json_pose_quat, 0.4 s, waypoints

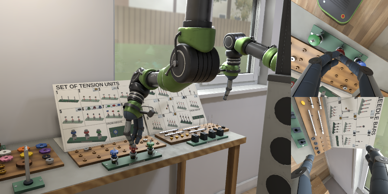R 457 -266 256, 69 -8 -72, 72 4 69, 126, tips 0 -75 146, 12 74 147, -12 74 147. L 385 239 84, 0 0 -100, -47 88 0, 2, tips 0 11 146, 12 -8 148, -12 -9 146. Base. Camera -420 669 423, 84 -50 -19, -51 -86 2
{"right": {"position": [0.457, -0.266, 0.256], "rotation": [0.295, 0.655, 0.657, 0.231], "gripper": 0.126, "thumb": [0.000, -0.075, 0.146], "index": [0.012, 0.074, 0.147], "middle": [-0.012, 0.074, 0.147]}, "left": {"position": [0.385, 0.239, 0.084], "rotation": [0.000, 0.245, -0.970, 0.001], "gripper": 0.002, "thumb": [0.000, 0.011, 0.146], "index": [0.012, -0.008, 0.148], "middle": [-0.012, -0.009, 0.146]}, "base": [0.000, 0.000, 0.000]}

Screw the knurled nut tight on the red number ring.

{"left": {"position": [0.385, 0.238, 0.083], "rotation": [-0.001, -0.196, -0.981, 0.000], "gripper": 0.000, "thumb": [0.000, -0.003, 0.141], "index": [0.012, 0.004, 0.143], "middle": [-0.012, 0.000, 0.143]}}
